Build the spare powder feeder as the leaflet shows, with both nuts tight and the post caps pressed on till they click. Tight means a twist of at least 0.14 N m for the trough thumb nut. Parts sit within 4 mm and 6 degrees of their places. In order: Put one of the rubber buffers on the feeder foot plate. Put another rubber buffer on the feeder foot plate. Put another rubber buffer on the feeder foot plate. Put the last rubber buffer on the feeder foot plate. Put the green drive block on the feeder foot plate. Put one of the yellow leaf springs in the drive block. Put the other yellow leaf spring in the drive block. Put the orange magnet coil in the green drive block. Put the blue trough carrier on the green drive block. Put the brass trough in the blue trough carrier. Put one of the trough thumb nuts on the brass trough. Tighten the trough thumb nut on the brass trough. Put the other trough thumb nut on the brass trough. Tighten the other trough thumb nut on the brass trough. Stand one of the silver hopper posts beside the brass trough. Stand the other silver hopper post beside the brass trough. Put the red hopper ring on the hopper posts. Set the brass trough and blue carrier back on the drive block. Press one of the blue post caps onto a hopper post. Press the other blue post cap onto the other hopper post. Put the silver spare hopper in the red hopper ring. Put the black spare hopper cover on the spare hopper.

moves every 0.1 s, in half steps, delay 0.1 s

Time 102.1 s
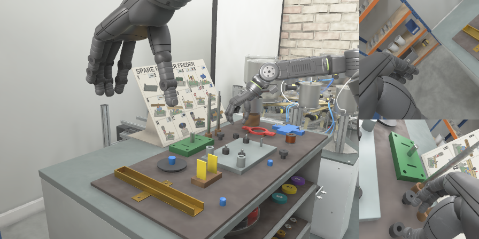C516 R553577514494600499401494485030t512518604i520561605m505560605r492534556l482532550e649522503 L489514340500600500575500434080t513510603i518411604m503410605r489410602l476412586e561487277

R502504501
hold
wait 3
R499498498
hold
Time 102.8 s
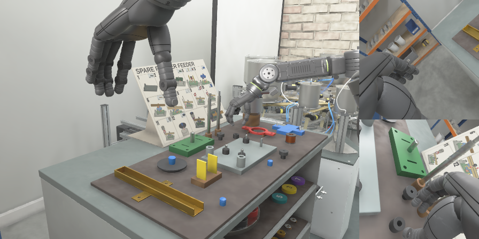C516 R553578514494600499401494485030t512518604i520561605m505560605r492534556l482532550e649522503 L489514340500600500575500434080t513510603i518411604m503410605r489410602l476412586e561487277

hold
R502500499
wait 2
R502514499t500499500i500501500m500502500
R499530498
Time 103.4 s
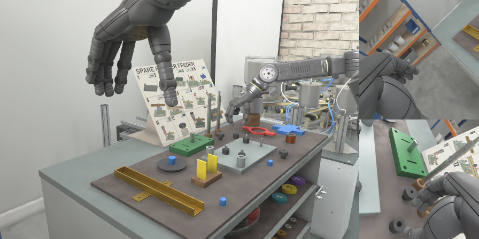C516 R553578514494600499401494485030t512518604i520561605m505560605r492534556l482532550e649523503 L489514340500600500575500434080t513510603i518411604m503410605r489410602l476412586e561487277

R499544498
R499548498
R502546499
R502538499
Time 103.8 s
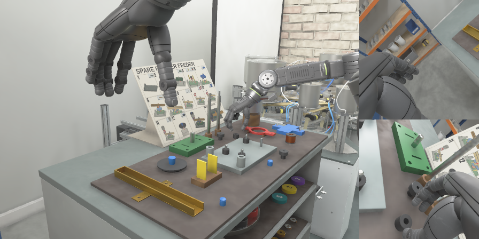C516 R553583514495600499401494485032t512517604i520561605m505562605r492534556l482532550e648525503 L489514340500600500575500434080t513510603i518411604m503410605r489410602l476412586e561487277

R502524499
hold
hold
R502500499
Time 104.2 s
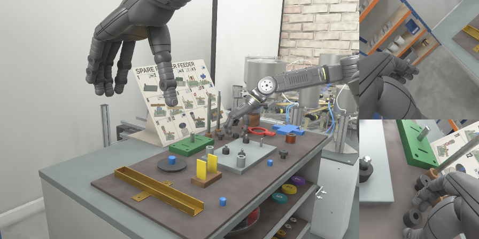C516 R553589514494600499401494485032t512517604i520562605m505562605r492534556l482532550e647527502 L489514340500600500575500434080t513510603i518411604m503410605r489410602l476412586e561487277

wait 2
R502500499t501505500i500495500m500496500
Rt501510500i500489500m500490500
Rt500511500i500489500m500489500
R500500500t500501500i499499500m499500500
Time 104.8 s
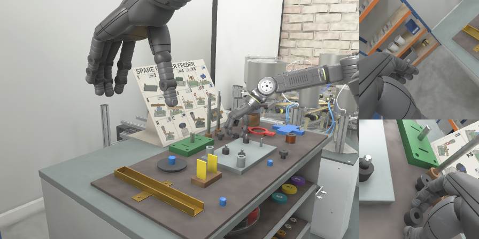C516 R553589514494600499401494485023t513522604i520557605m505558605r492534556l482532550e647527502 L489514340500600500575500434080t513510603i518411604m503410605r489410602l476412586e561487277

Rt501507498i499497499m500499499r500500499l500501499
Rt502515495i498493497m500495497r500500497l500500498
Rt502520493i499490496m500491496
R502496499t502517494l501500498
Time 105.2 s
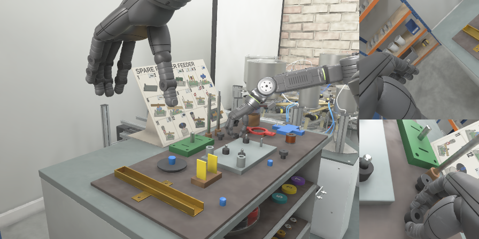C516 R553589514494600499401494485015t513526603i520554605m505554604r492534554l482533549e647528502 L489514340500600500575500434080t513510603i518411604m503410605r489410602l476412586e561487277

R503478497t502518493i498489496m499491497r500500498l501500498
R506456492i498490497r500500498
R515436473r500500498l500500498
R527430448r499500498l500500498e544460500
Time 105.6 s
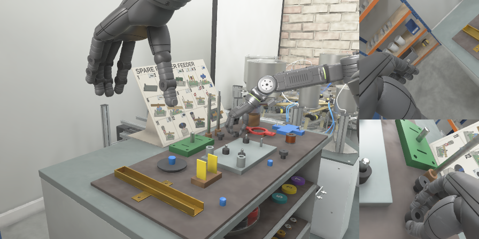C516 R553586514494600500401494485013t513527603i520553605m504553604r492534552l483533547e648526503 L489514340500600500575500434080t513510603i518411604m503410605r489410602l476412586e561487277

R540440422
R551456402498500501500t501517494i498489497r500500498l500501498
R555472390
R557480388
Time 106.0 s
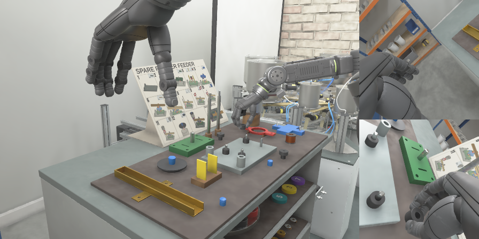C516 R559576501494600500401494485013t513527603i520553605m504553604r492533549l482533544e658520502 L489514340500600500575500434080t513510603i518411604m503410605r489410602l476412586e561488277

R551488398r500501499l500501499
R544494414
R531506443
R518514468
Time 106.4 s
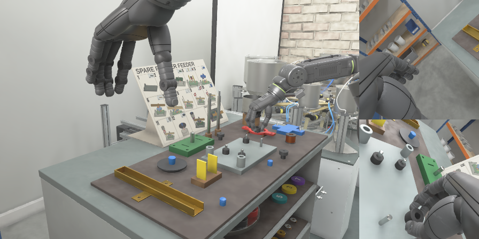C516 R567574486494600500401494485013t513527604i520553605m504553604r492534548l482534543e665520500 L489514340500600500575500434080t513510603i518411604m503410605r489410602l476412586e561488277

R509514487t501518493r499501499l500501500
hold
hold
hold
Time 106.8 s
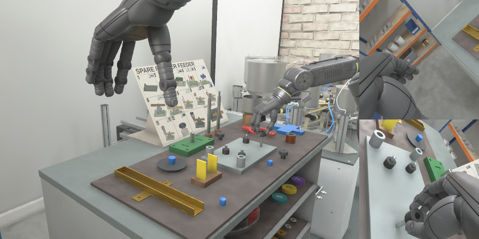C516 R568576483494600499401494485013t513527603i520553605m504553604r491535547l482535543e666521500 L489514340500600500575500434080t513510603i518411604m503410605r489410602l476412586e561488277

hold
R502504499498500501500
R500508500496500501500
R500512500
R500512500
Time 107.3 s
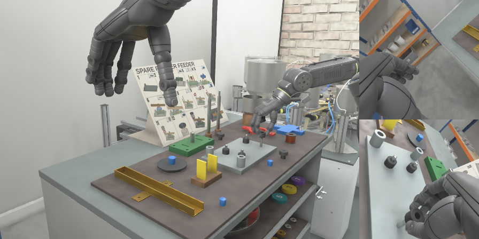C516 R568577483494600498401494485013t513527603i520553605m504553604r491535547l482535543e666521500 L489514340500600500575500434080t513510603i518411604m503410605r489410602l476412586e561488277

R501514498
R503514497t500518494i499489496r500501499
R504520499
R502524499
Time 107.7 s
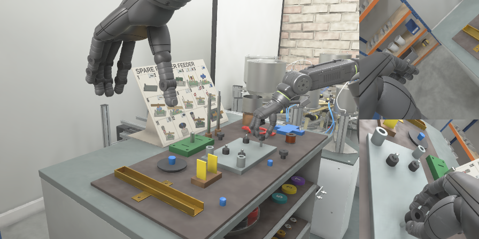C516 R568580483494600497401493485013t512527604i520552605m504553604r491536547l482535543e665522500 L489514340500600500575500434080t513510603i518411604m503410605r489410602l476412586e561488277

R502528499
R502528499
R502522499
R502516499
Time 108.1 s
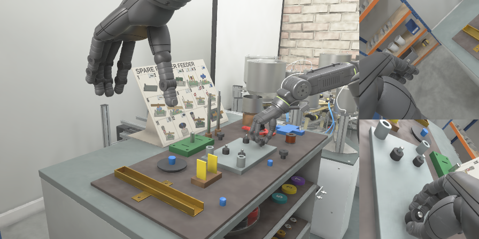C516 R568584483494600497401493485013t511527604i521552605m504553604r491536547l482536543e664524500 L489514340500600500575500434080t513510603i518411604m503410605r489410602l476412586e561488277

hold
hold
Rt503518493i498491497
hold
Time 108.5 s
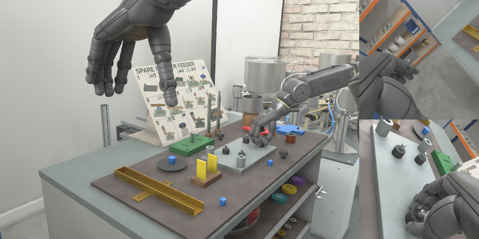C516 R568585483494600497401493485013t511527604i521552605m504553604r491536547l482536543e664524500 L489514340500600500575500434080t513510603i518411604m503410605r489410602l476412586e561488277

hold
R502498499t501509497i499495498m500496498
Rt499500500i500499500m500499500
Rt500499500i500501500m500501500
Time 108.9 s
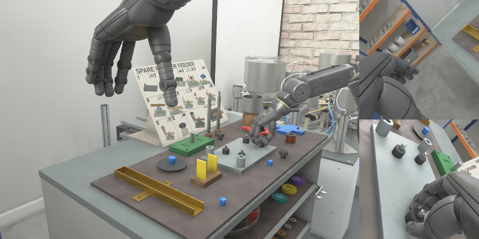C516 R568585483494600497401493485014t511527604i521552605m504554604r491536547l482536543e664524500 L489514340500600500575500434080t513510603i518411604m503410605r489410602l476412586e561488277

Rt500499500i500501500m500501500
Rt500498500i500502500m500502500
R502496499t500498500i500502500m500503500
R502480499t500494500i500506500m500506500r500499503l500498502
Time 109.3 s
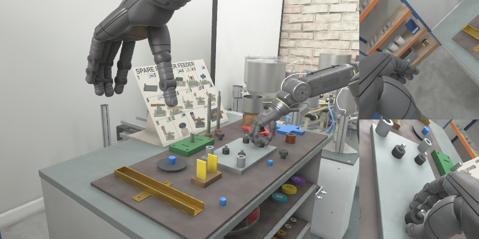C516 R568585483494600497401493485019t511524604i521555605m504556605r491536547l482536543e664524500 L489514340500600500575500434080t513510603i518411604m503410605r489410602l476412586e561488277

R502464499t501494500i499506500m501505500l500499502e506480500
R501454498i499504500m501502500r500498506l500498504
R501454498
R502470499r500500503l500500501
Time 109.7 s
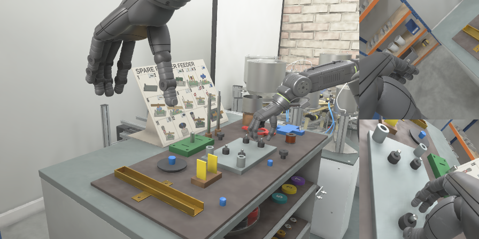C516 R568579483494600497401493485030t512518604i520560605m505561605r491534552l481533547e665521500 L489514340500600500575500434080t513510603i518411604m503410605r489410602l476412586e561487277

R502484499t501500501r500500502l501500501
Rr500500502l501500501
hold
Rl500500501
Rr500500501l500500501
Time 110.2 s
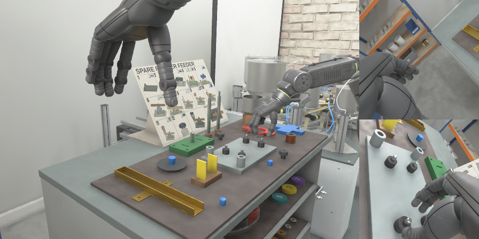C516 R568577483494600497401493485030t513518605i520560605m505560605r491534555l482533548e665520500 L489514340500600500575500434080t513510603i518411604m503410605r489410602l476412586e561487277

R494490500500504500500t500495500i500505500m500506501l500500501
R478476502500510500500t500489500i500511500m500511501l500500501
R454468505499520498500t500484500i500516500m500516500
R427474507499532498500t500482500i500517500m500517500
R407484510499540496500t500482499i500515500m500517500l501500501
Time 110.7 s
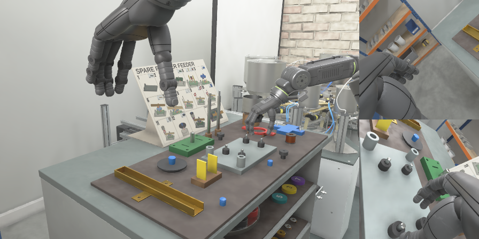C516 R565575483494600497401494490050t513509605i520571606m505571606r491534556l482533549e663520501 L489514340500600500575500434080t513510603i518411604m503410605r489410602l476412586e561487277

R395490512501546498500t500487498i500510499m500513500
R391492511501548498500i500507498
R391492511501550498500
R391492511501548498500e375502493
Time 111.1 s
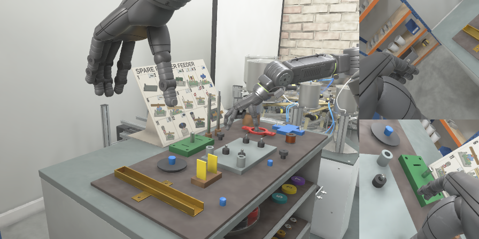C516 R547572486496600498401497516081t513490603i520585606m505589606r491534556l482533550e641521503 L489514340500600500575500434080t513510603i518411604m503410605r489410602l476412586e561487277

R391492511501548498500e375500484
R391492511503548497500e374496476
R391492511503550497500
R395498512503548497500
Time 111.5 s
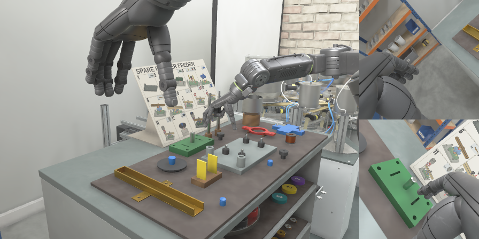C516 R531572488498600499408499539081t513490603i520586605m505589606r491534556l482533550e626521501 L489514340500600500575500434080t513510603i518411604m503410605r489410602l476412586e561487277

R401508510501546498500
R421522508502536499500
R451536504
R478536502502510501500
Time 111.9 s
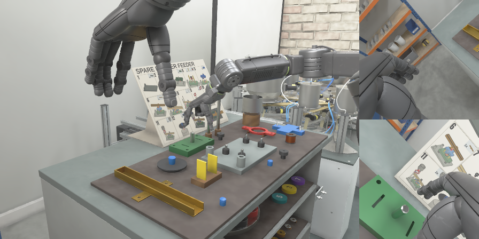C516 R514573489501600499421501561081t513490603i520586605m505589605r491534556l482533550e607522494 L489514340500600500575500434080t513510603i518411604m503410605r489410602l476412586e561488277

hold
hold
hold
hold
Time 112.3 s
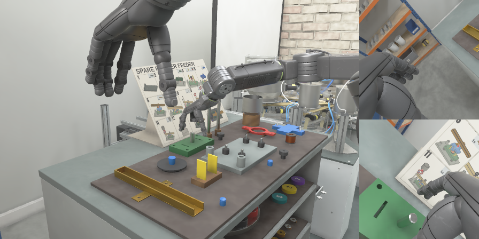C516 R511577490500600500424500564081t513490603i520586605m505589605r491534556l482533550e603525492 L489514340500600500575500434080t513510603i518411604m503410605r489410602l476412586e561488277

hold
hold
R504500501
hold
R504502501
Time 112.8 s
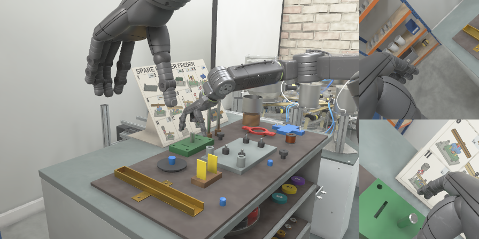C516 R511577490500600500423500564081t513490603i520586605m505589605r491534556l482533550e603525492 L489514340500600500575500434080t513510603i518411604m503410605r489410602l476412586e561488277

R502514499
R502530499
R502544499
R502548501e494518493
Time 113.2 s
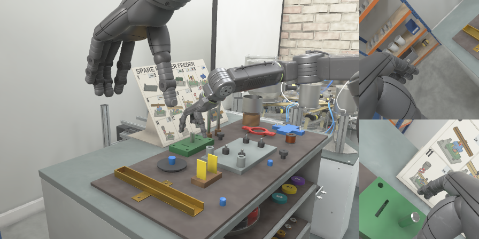C516 R511580490500600500423500564081t513490603i520586605m505589605r491534556l482533550e603527492 L489514340500600500575500434080t513510603i518411604m503410605r489410602l476412586e561488277

R502544501
R502538501
R502526499
hold
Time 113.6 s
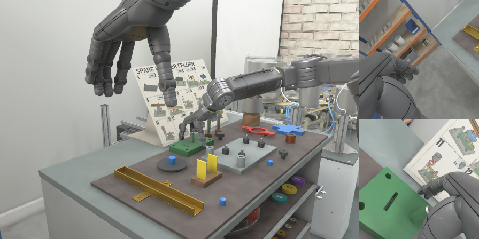C516 R511587490500600500423500564081t513490603i520587605m505589605r491534556l482533550e602529491 L489514340500600500575500434080t513510603i518411604m503410605r489410602l476412586e561487277

hold
Ri500502499
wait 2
Ri500502499
Ri500503499
hold
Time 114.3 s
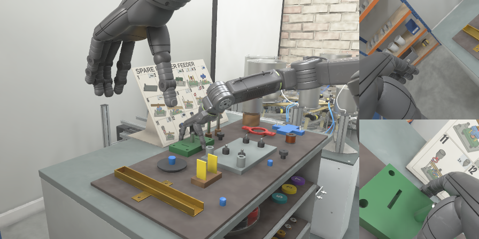C516 R511588490500600500424500564081t513490603i520588605m505589605r491534556l482533550e602530491 L489514340500600500575500434080t513510603i518411604m503410605r489410602l476412586e561487277

Rt500502501i501501500
R504498501t500509501m500494500
R504500501m500489499
Rt500502501i500499501m500501500
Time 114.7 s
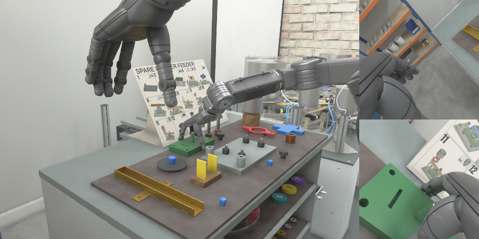C516 R511588490500600500423500564081t512491603i520590604m505585605r491534556l482533550e602530491 L489514340500600500575500434080t513510603i518411604m503410605r489410602l476412586e561487277

Rt500519505i499491503m500495501r500500498l500500499
Rt501536504i499482504m500485501l500500498
Rt500531503i499485504m500487501r500500497
Rt501531502i499485503m500487500l500500498
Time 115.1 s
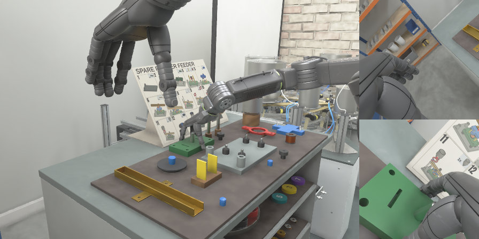C516 R511588490500600500424500564079t513495605i520587605m505584606r492534554l482533548e602530491 L489514340500600500575500434080t513510603i518411604m503410605r489410602l476412586e561487277

Ri499484504r500500498l500500498
R502500501t500532501r500500498
R502494501t500534501i499484503m500486500r500500498l500500498
R502476501
R502452501t500536500i499483503m500484499r500501498l500501498
R502416501
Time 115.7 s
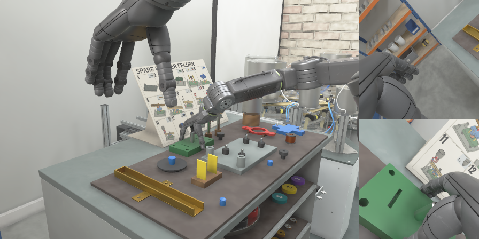C516 R511588490500600500424500564077t512496605i520586605m506584606r492534551l482533546e603530491 L489514340500600500575500434080t513510603i518411604m503410605r489410602l476412586e561487277

R504384499t502537499i499482503m499482499
R504358499t502538499i499481503m499481499r500501499l500501499e500428508
R504348499t502539499i499480503m499480499r500501499e500422506
R502344499t502540498i499479503r500501499e498396499
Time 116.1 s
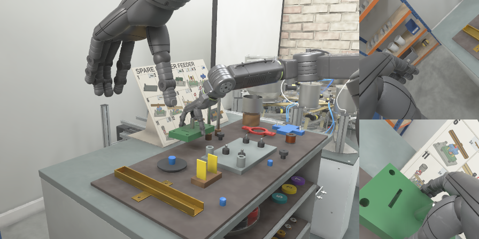C516 R511573490500600500424500565076t512497605i520586605m505585606r492535549l482534544e604523493 L489514340500600500575500434080t513510603i518411604m503410605r489410602l476412586e561488277

R502346499t502542498m500479499r500501499e500382492
R508346498e504368484
R515348496t503544497i499477503m499478498r500500499l500500499e513370480
R540392486e532390489
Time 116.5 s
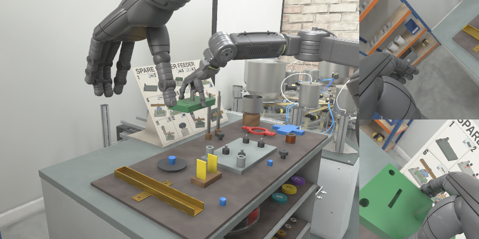C516 R511546490500600500423500564076t512497605i520586605m506585606r492536548l482535544e605500491 L489514340500600500575500434080t513510603i518411604m503410605r489410602l476412586e561488277

R569462478500502500500e554428505
R594532471e567472524
R603576468e568506532
R605594467e564524533
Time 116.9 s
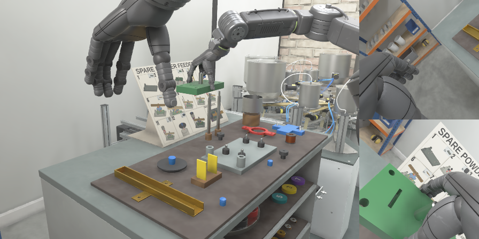C516 R519539487500600501424499565076t512497605i520586605m505585606r492536547l481535543e611491492 L489514340500600500575500434080t513510603i518411604m503410605r489410602l476412586e561487277

R603600466e559532531
R602600464e554538528
R602598464498502499500e552544527
R598594465e546544522
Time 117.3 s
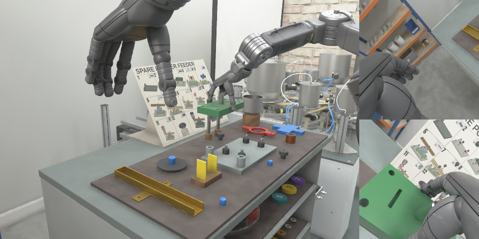C516 R536555482500600501424499565076t512497605i520586605m505585606r492536547l481535543e622496498 L489514340500600500575500434080t513510603i518411604m503410605r489410602l476412586e561488277

R589588470e539546518
R568574476e527540513
R542554486500500500500e510530505
R521532492
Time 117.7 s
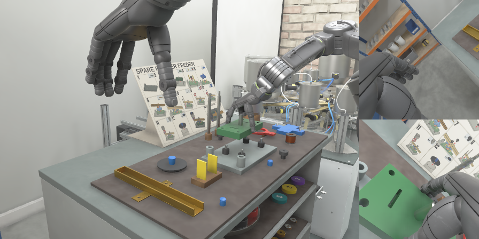C516 R551572477500600500425500566076t512497605i520586605m505584606r492536547l481535543e629504501 L489514340500600500575500434080t513510603i518411604m503410605r489410602l476412586e561487277

hold
R504502499
hold
hold
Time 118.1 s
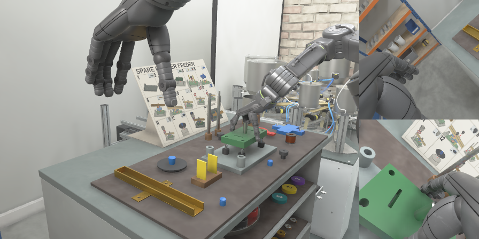C516 R552575476500600500425500566076t512497605i520586605m505584606r492536547l481535543e629505501 L489514340500600500575500434080t513510603i518411604m503410605r489410602l476412586e561488277

hold
R501500498
R501504498501502502500
R501508498
R501510498
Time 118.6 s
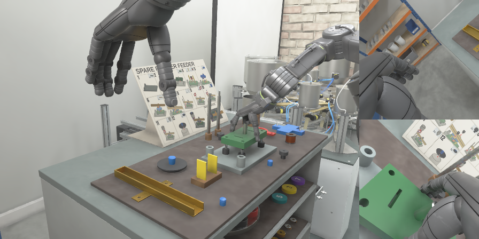C516 R552576476500600500425500566076t512497605i520586605m505584606r492536547l481535543e629506501 L489514340500600500575500434080t513510603i518411604m503410605r489410602l476412586e561488277

R504510499
R504510501
R504508501
R502508501
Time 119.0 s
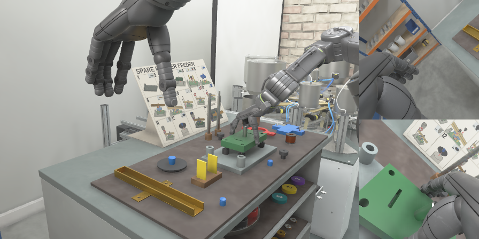C516 R552579476499600500425499566076t512497605i520586605m505584606r492536547l481535543e628508502 L489514340500600500575500434080t513510603i518411604m503410605r489410602l476412586e561488277

R502506499
R502506499t502543497i498477503m500477498
hold
hold
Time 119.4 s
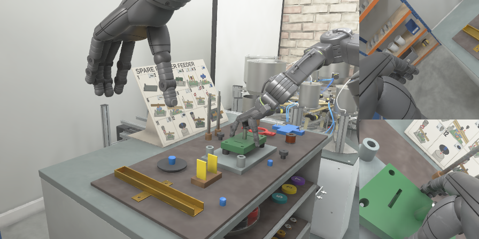C516 R552580476499600500425499566076t512497605i520586605m505584606r492536547l481535543e628509502 L489514340500600500575500434080t513510603i518411604m503410605r489410602l476412586e561488277

hold
R504500499t501522502i499489503m500488501
R504498499t500499500i500499500m500499500
Ri500501500m500501500
Rt500499500m500501500
Ri500501500m500502500
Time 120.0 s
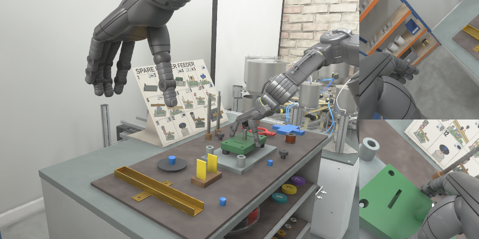C516 R552581476499600500425499566081t512493604i520588605m506586606r492536547l481535543e628509502 L489514340500600500575500434080t513510603i518411604m503410605r489410602l476412586e561488277

R504496499t501500500
R502486499
R502474499
R502466501
